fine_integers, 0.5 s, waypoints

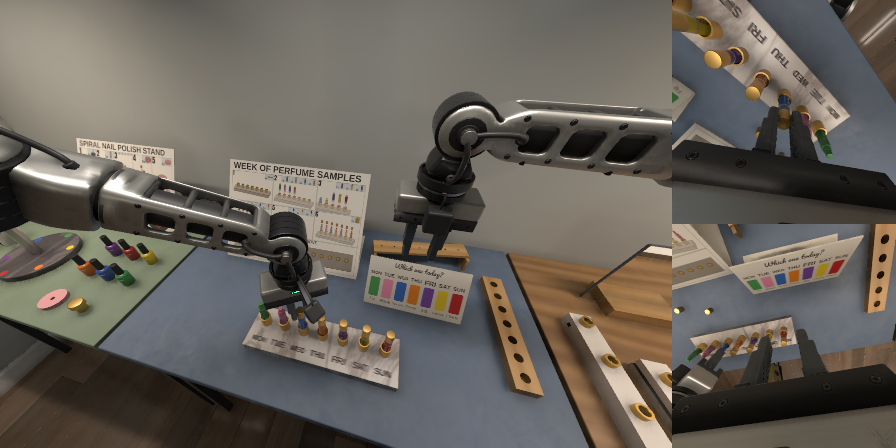R 368 -199 260, 0 0 -100, -38 -92 0, 32. L 369 22 113, 0 0 -100, -13 99 0, 15. Base. Camera 124 -13 548, 76 -12 -64, -16 -99 0
36796,-19950,25978,-30794,6131,-33,3231,36917,2186,11294,2117,-31326,-11,1534,0,0,0

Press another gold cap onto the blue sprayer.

36788,-19950,25973,-30804,6132,-15,3231,36916,2190,10353,2116,-31330,-11,0,-10,0,3
